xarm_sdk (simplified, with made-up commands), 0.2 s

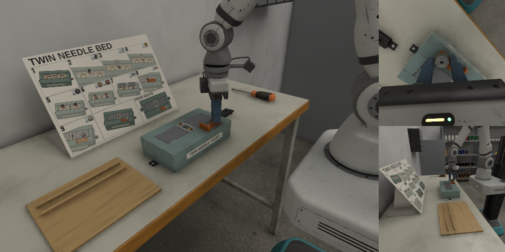R 424 89 885, 0 0 -100, -69 72 0, 31. Base. Camera 38 640 1229, 58 -65 -49, -76 -65 -4
arm.set_servo_cartesian([423.9, 89.1, 885.4, -180.0, -0.1, -136.4])
arm.set_gripper_position(239)
base.move(0.0, 0.0, 0.0)

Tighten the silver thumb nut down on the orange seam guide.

arm.set_servo_cartesian([424.0, 89.1, 889.7, -180.0, -0.1, -136.3])
arm.set_gripper_position(309)
